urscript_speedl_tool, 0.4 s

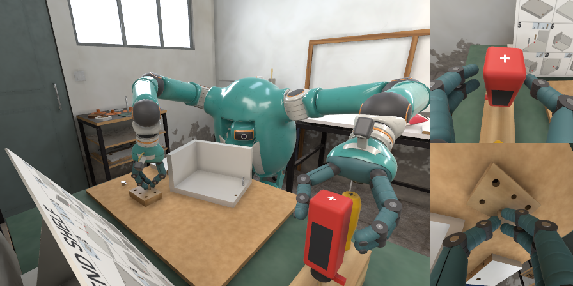R -212 336 624, -14 97 20, -99 -14 0, 0, tips 0 -9 145, 12 8 147, -12 6 146. L 150 204 254, -62 50 -60, -69 0 72, 61, tips 0 40 145, 12 -39 146, -12 -39 146. Base. Camera 391, -1 32 95, 100 3 0

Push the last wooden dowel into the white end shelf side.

speedl(in_tool([-0.001, 0.001, -0.007, 0.00, 0.00, 0.00]), a=5) # right
rq_move(255) # right
set_thumb([0.000, 0.000, 0.000]) # right
set_index([0.000, 0.000, 0.000]) # right
set_middle([0.000, 0.000, 0.000]) # right
speedl(in_tool([0.056, 0.000, -0.032, 0.00, 0.00, 0.00]), a=5) # left
rq_move(129) # left
set_thumb([0.000, 0.000, 0.000]) # left
set_index([0.000, 0.000, 0.000]) # left
set_middle([0.000, 0.000, 0.000]) # left
set_base([0.000, 0.000, 0.000])
